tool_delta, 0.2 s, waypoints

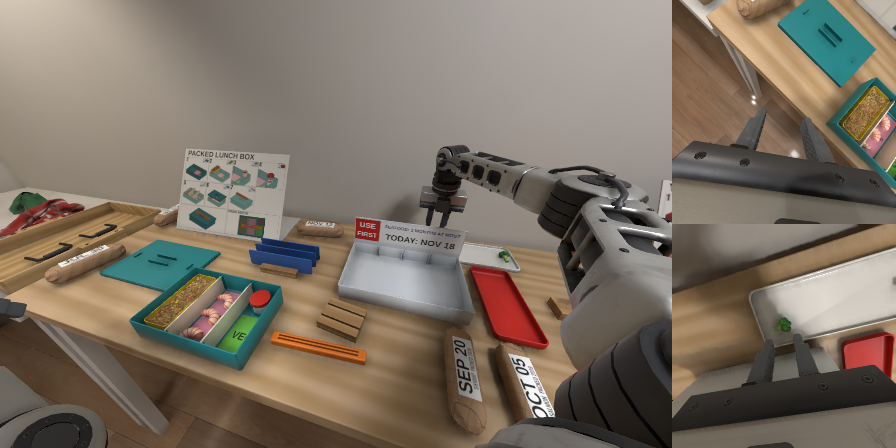R 295 341 579, 2 100 6, 95 0 -31, 27. L -521 282 224, -16 84 52, 96 0 30, 49. Base. Camera 1292, 0 49 87, 100 0 0

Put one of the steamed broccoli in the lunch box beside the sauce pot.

R499500506500500500500 L500500500 B500500500
